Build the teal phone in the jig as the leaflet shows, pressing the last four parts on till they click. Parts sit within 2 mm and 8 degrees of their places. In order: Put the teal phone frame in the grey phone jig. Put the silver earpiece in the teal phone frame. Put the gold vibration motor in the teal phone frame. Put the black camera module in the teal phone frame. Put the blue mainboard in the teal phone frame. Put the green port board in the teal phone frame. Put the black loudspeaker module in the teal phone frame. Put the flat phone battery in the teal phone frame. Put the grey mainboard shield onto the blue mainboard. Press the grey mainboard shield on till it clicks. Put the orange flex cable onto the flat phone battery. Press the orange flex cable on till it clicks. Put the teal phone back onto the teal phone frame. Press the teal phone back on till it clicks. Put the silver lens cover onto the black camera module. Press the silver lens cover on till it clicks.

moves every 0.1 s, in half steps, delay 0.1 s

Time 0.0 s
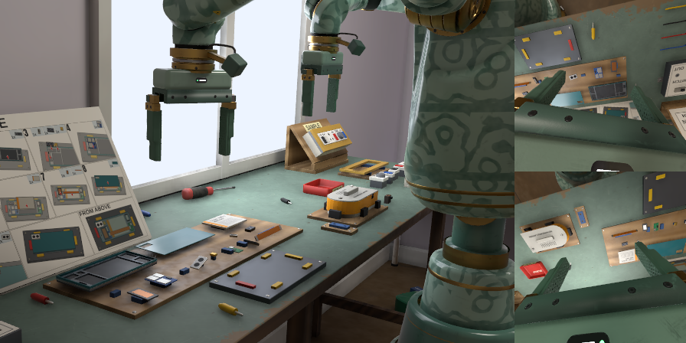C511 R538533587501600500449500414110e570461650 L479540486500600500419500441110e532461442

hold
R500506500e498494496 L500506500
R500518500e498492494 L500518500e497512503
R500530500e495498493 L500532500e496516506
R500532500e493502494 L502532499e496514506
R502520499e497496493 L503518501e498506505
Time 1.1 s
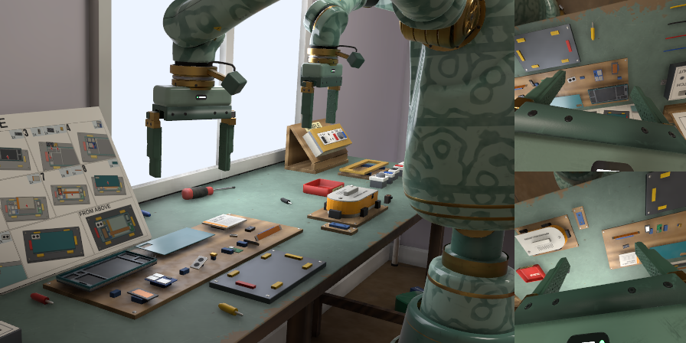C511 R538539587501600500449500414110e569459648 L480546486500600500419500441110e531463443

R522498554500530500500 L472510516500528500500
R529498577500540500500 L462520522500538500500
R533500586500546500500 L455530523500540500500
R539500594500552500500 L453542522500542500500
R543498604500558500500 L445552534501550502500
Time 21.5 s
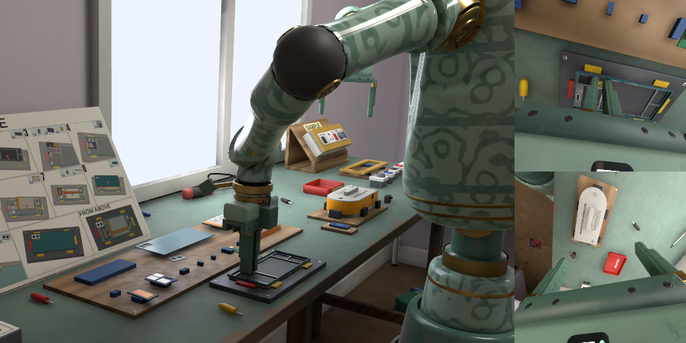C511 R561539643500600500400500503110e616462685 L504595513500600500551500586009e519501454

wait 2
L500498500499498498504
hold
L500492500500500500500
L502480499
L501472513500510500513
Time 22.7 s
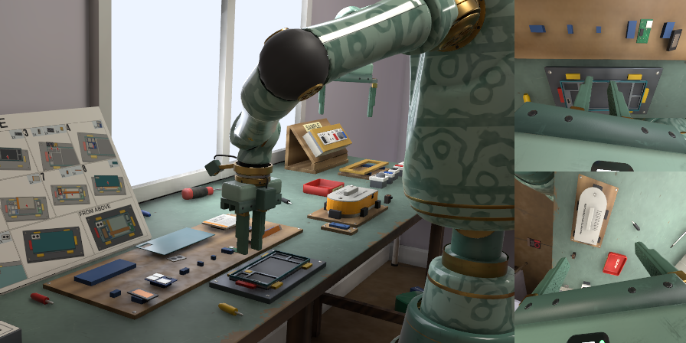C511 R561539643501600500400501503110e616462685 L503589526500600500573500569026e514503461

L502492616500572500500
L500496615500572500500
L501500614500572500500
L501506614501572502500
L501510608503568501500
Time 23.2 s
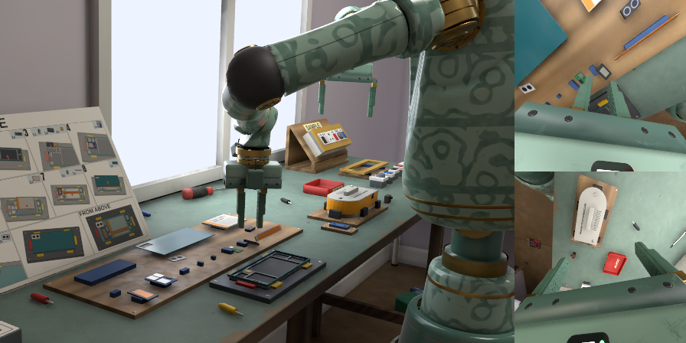C511 R561539643500600500400501503110e616462685 L503587556500600499600500510026e503509488

L501514597502562499500
L500514578500550500500
L499510556501534502500
L502506532503520501500
hold
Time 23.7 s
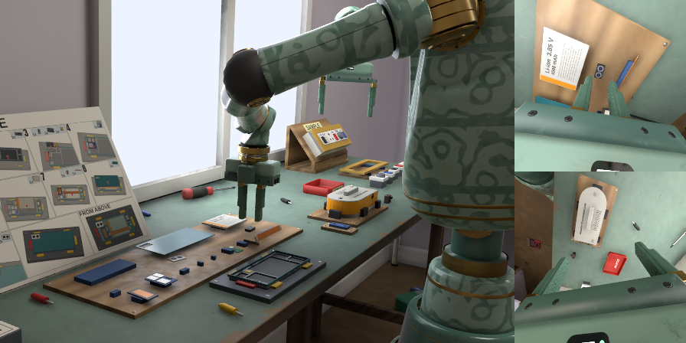C511 R561539643500600500400501503110e616462685 L503591579500600499592500461026e501510512

L501500502
hold
hold
hold
hold
L499512498
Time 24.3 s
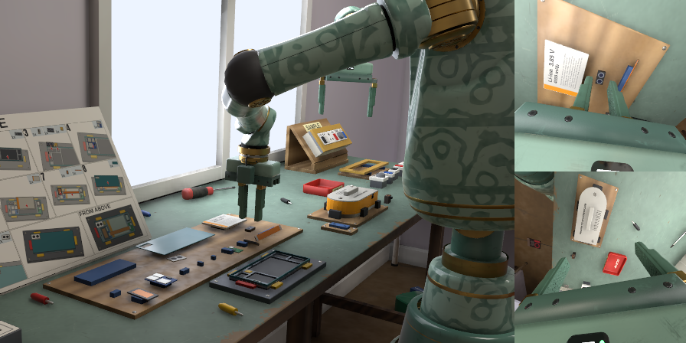C511 R561539643500600500400500503110e616462685 L503591581500600500590500457026e501510513

L499524498
L500526500
L500520500
L500514500
hold
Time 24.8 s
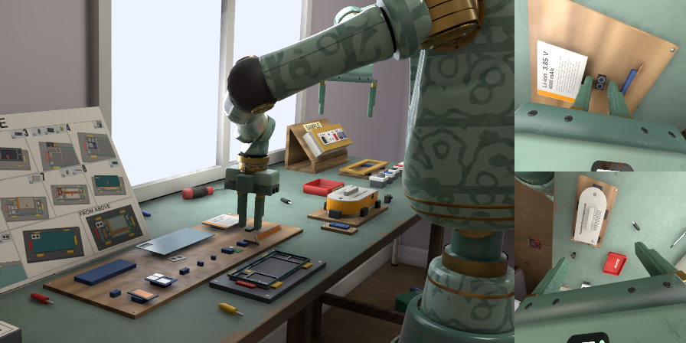C511 R561539643500600500400500503110e616462685 L503596581500600500590500457026e503513514

L500500500
hold
L500498500500500500484
hold
hold
L502500499
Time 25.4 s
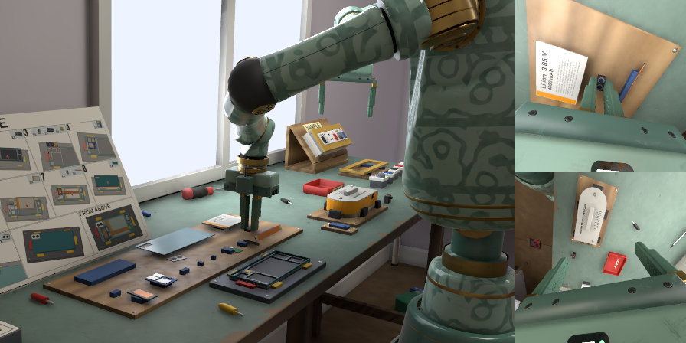C511 R561539643500600500400500503110e616462685 L503597581500600500591500458013e503513514

hold
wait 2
L500484500
L500470496
L499466472500502500500
L497474441
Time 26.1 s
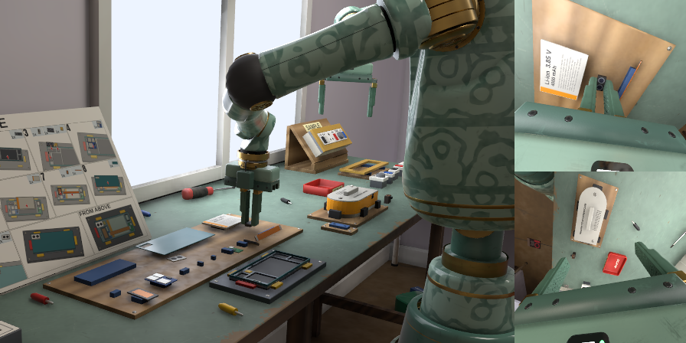C511 R561539643500600500400500503110e616462685 L503593580500600500590500457013e502512514

L497478408500504500500
L497478387
L497482376498504501500
L496488374497504499500
L496494374499506498500
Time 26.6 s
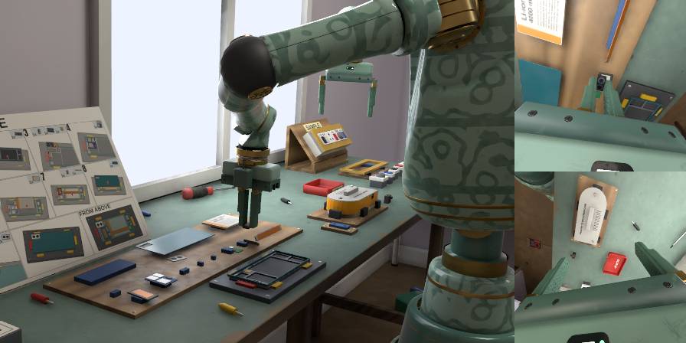C511 R561539643500600499400500503110e616462685 L502588554499600500589501454013e501505490

L494500375
L496508374500504500500
L497512378498504501500
L496516389498504501500
L497518404499504498500
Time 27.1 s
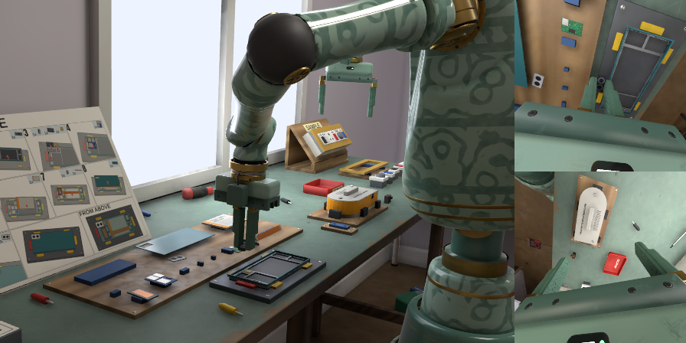C511 R561539643500600500400500503110e616462685 L501589522499600500587501451013e511497463

L496516428
L497512451
L499506477498500501500
hold
hold
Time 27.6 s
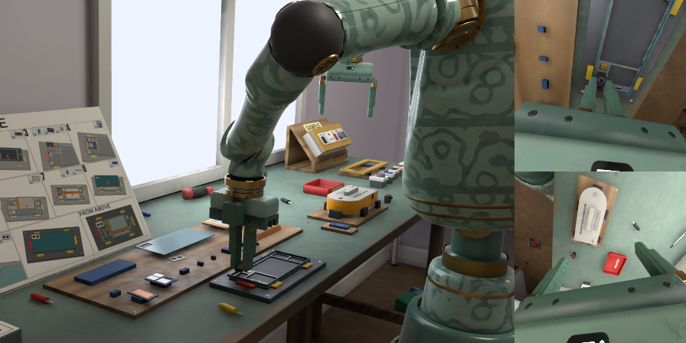C511 R561539643500600500400500503110e616462685 L500592508500600500586500449013e518493453

hold
hold
L500502500507500512500
L502506499513500521500
L504506498511500517500
L502506499
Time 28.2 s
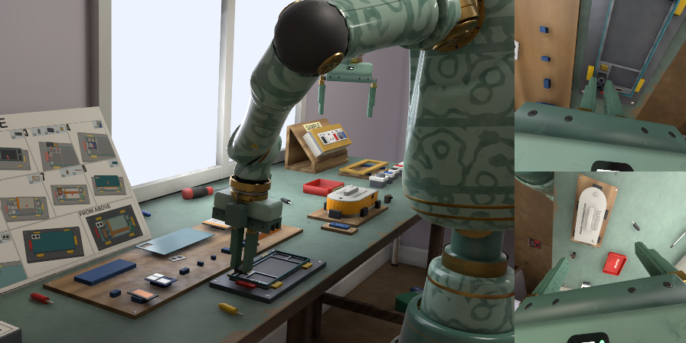C511 R561539643500600500400501503110e616462685 L500593508493600504586508450013e520493451

L498508501
L498508501
L500504500
L502502499
hold
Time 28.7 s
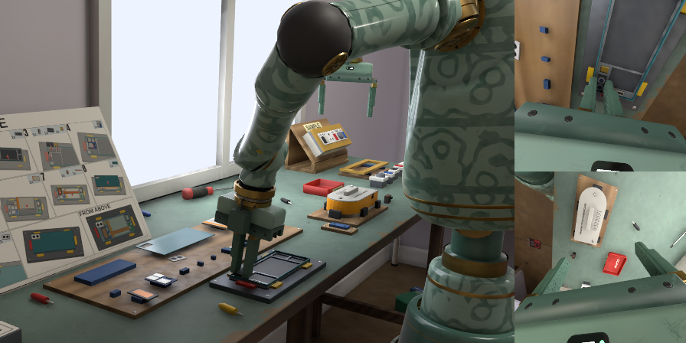C511 R561539643500600500400501503110e616462685 L500595508490599506586512450013e520494451

L500500500
hold
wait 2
L500500500500500500504
hold
L502492499
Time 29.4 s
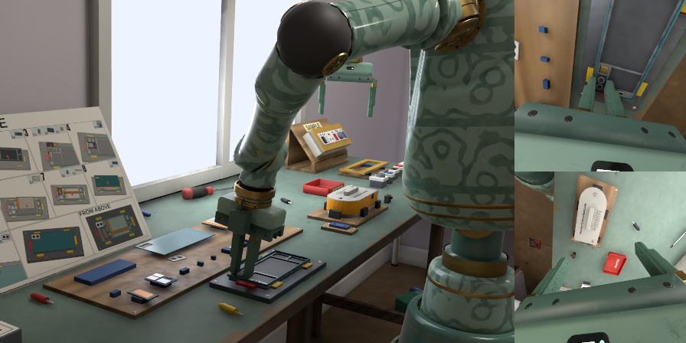C511 R561539643500600500400500503110e616462685 L500595508490599506586512450017e520494451

L504480498
L504476498
L502486499
hold
hold
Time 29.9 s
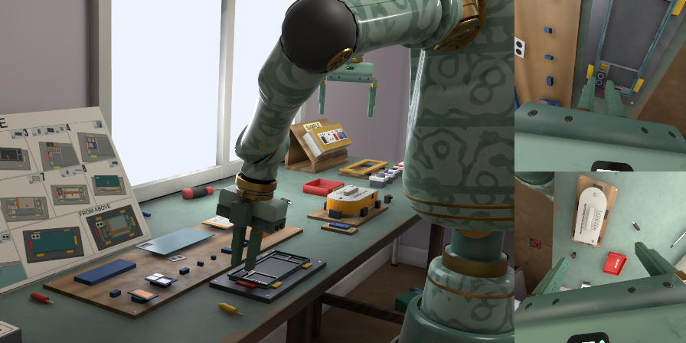C511 R561539643500600500400500503110e616462685 L501591508490599506586512450017e522492449

hold
hold
L488492496501484497527
L473486492502464495500
L459484489503444492500
L449484486503432492500
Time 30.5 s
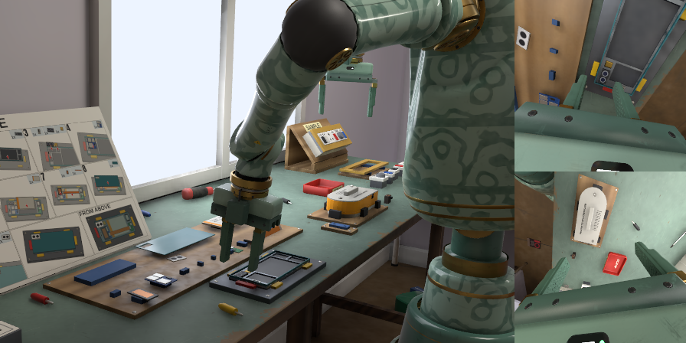C511 R561539643500600500400500503110e616462685 L498590507491599505591511461044e522491449

L444486484503426492500
L442488485501424493500
L442492485501424493500
L442496485501424493500e482502518
L444502484500424494500
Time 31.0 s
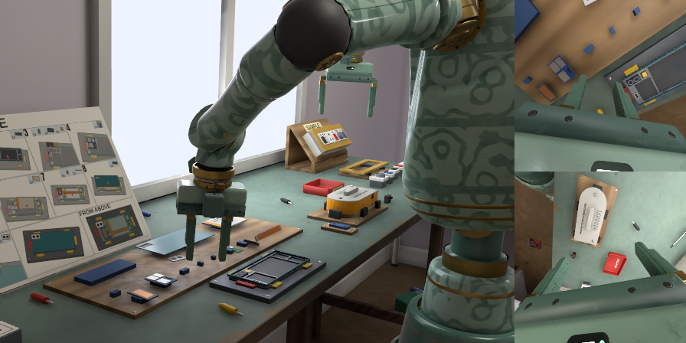C511 R561539643500600500400500503110e616462685 L484587503495600503597504525044e520492451

L442506485498426494500
L449510486498432494500
L456510488498440496500
L468508490499456498500
L480506493499472498500
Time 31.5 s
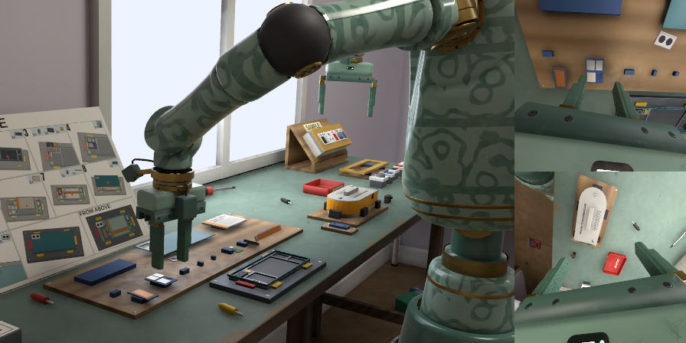C511 R561539643500600500400500503110e616462685 L470589499500600500562500578044e514495457

L490502497498486501500
L497500499498496501500
L500500500
hold
hold
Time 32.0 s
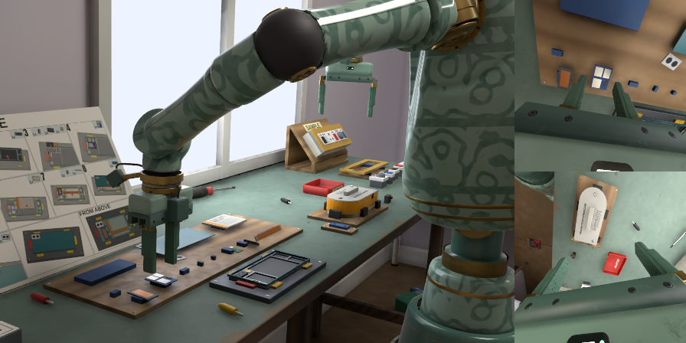C511 R561539643500600500400500503110e616462685 L467590499500600499551500586044e513496459

hold
L502510499
L504522500
L504526500
L503520501
L500512500
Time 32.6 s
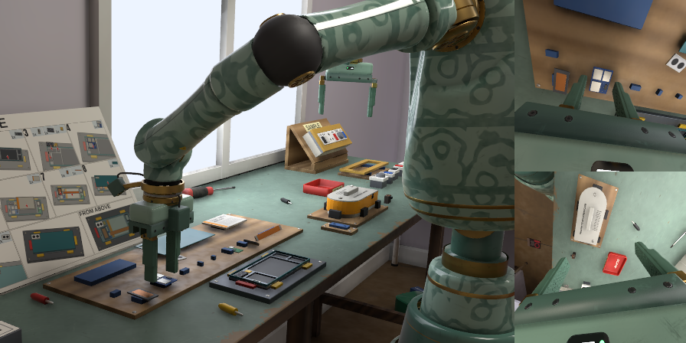C511 R561539643500600500400501503110e616462685 L467594499500600499551500586044e513498460

L500504500501500502500
hold
hold
hold
L502500499500500500484
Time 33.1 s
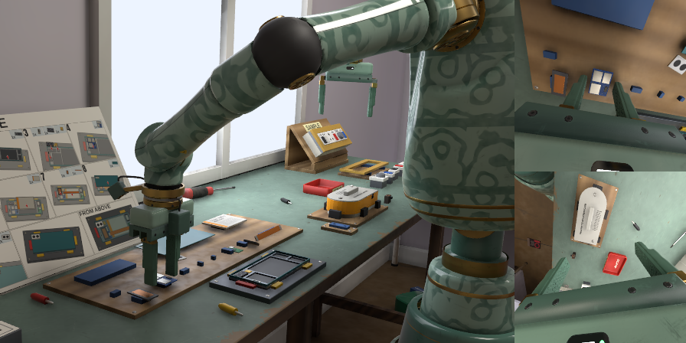C511 R561539643500600500400500503110e616462685 L467595499500600500551501586044e513498461

hold
hold
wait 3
L500488500
L504476500
L526470505
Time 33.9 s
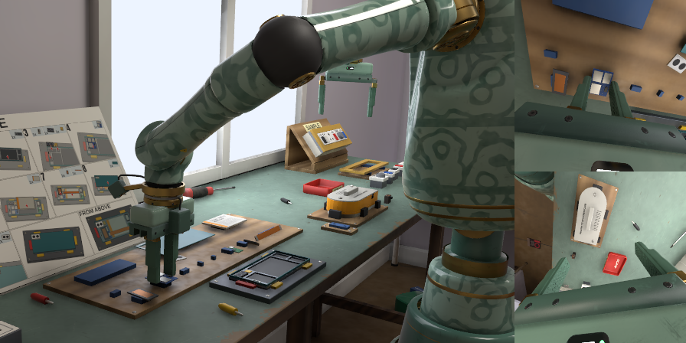C511 R561539643501600500400501503110e616462685 L467594499500600500551501586031e513498460

L551470509
L581472514
L603478518
L613492518
L612504519
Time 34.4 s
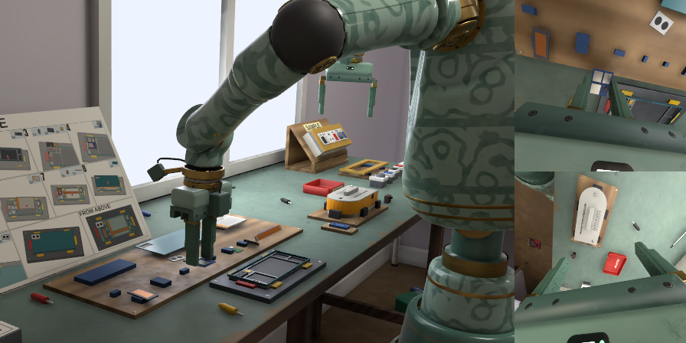C511 R561539643501600500400501503110e616462685 L486587502499600500551501586031e518493452

L603516518
L589522515
L565524512
L542520508
L521510504
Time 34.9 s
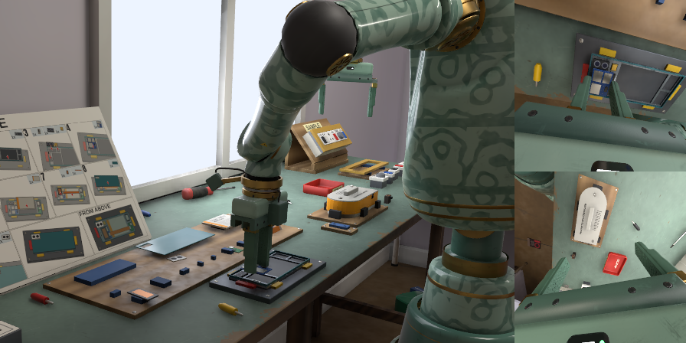C511 R561539643500600500400501503110e616462685 L508592506499600500551501586031e522493449

hold
L502500499
hold
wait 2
L499504503496500502500
L499508503494500502500
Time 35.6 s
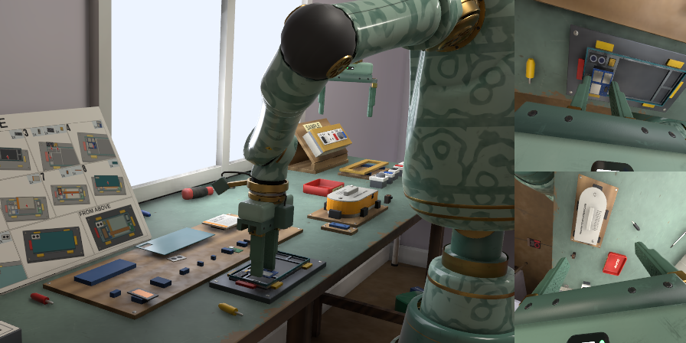C511 R561539643500600500400500503110e616462685 L510593506499600499551501586031e522494450

L501508502494500502500
L499506498
L499504498
L500504500
hold
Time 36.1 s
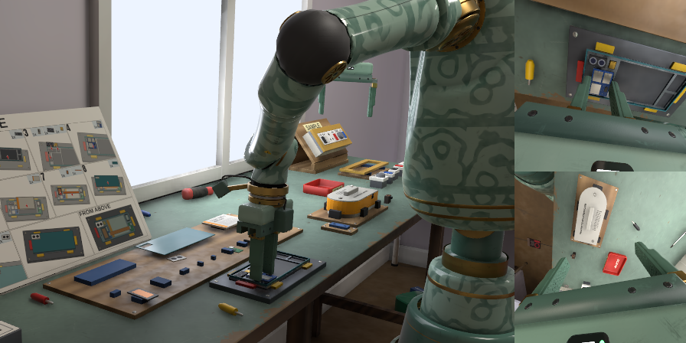C511 R561539643500600500400500503110e616462685 L509595507498600496551504586031e520496452

hold
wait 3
L502498499500500500504
hold
hold
L500500500
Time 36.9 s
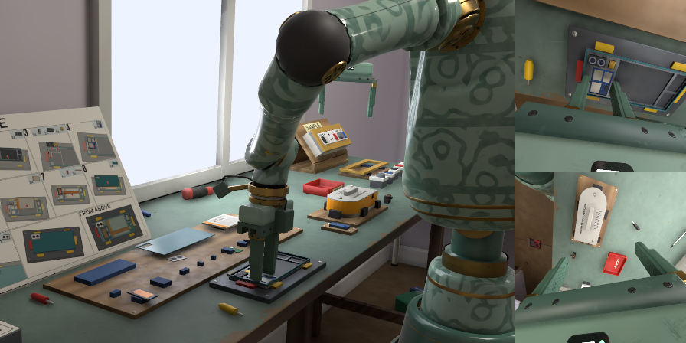C511 R561539643500600500400500503110e616462685 L510595507498600496551504586035e520496452

L500492500
L501480502
L500476500
L500486500
hold
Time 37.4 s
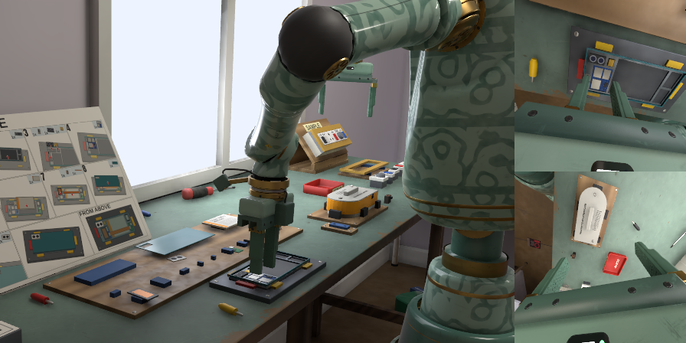C511 R561539643500600500400500503110e616462685 L510592507498600496551504586035e521495451

hold
hold
hold
L497492514500518500509
L490484532499536498500e482502518
L484480550501556497500e472502531
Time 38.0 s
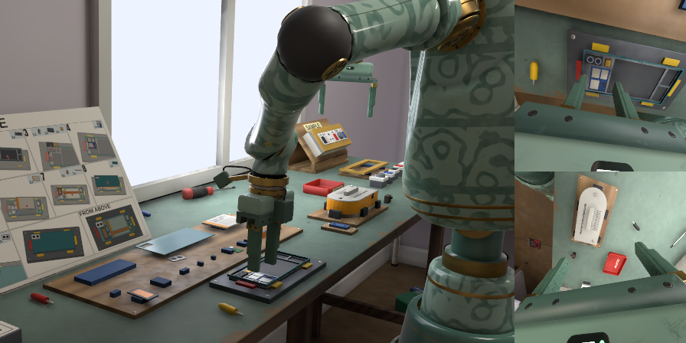C511 R561539643500600500400500503110e616462685 L509591509498600497558504581044e520495451

L479480560501568497500
L478484567501576497500
L478490567499578498500
L478496567501578497500
L478504567501576497500
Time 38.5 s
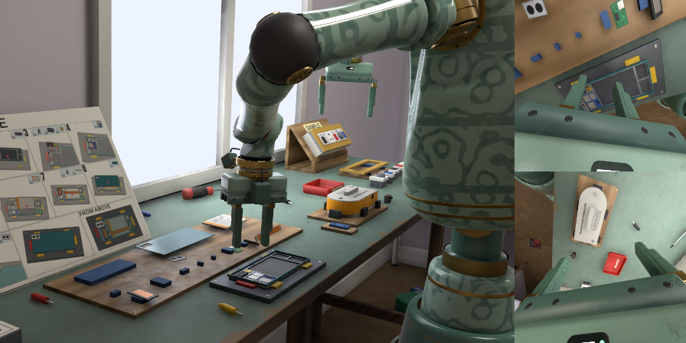C511 R561539643501600500400501503110e616462685 L504587523499600498593502537044e512497462

L478510567502576499500
L477514566502576499500
L481518560502570499500
L483520553502560499500e477504559
L487518538502544499500
